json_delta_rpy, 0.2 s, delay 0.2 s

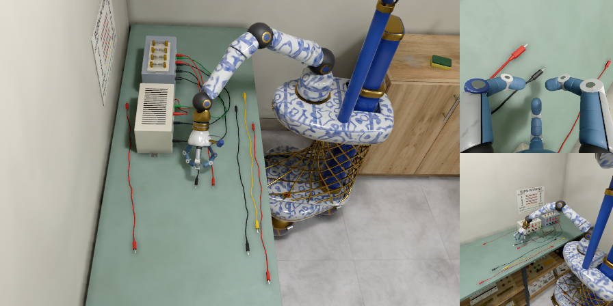R 518 462 54, -1 54 -84, 88 41 25, 35, tips 0 -27 133, 21 12 133, -22 13 133. Base. Camera 437 1528 1397, -2 -65 -76, -100 -6 7

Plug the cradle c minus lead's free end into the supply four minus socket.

{"arm": {"grip": 0.17, "thumb": {"thumb_x": 0.0, "thumb_y": 2.3, "thumb_z": -0.1}}}
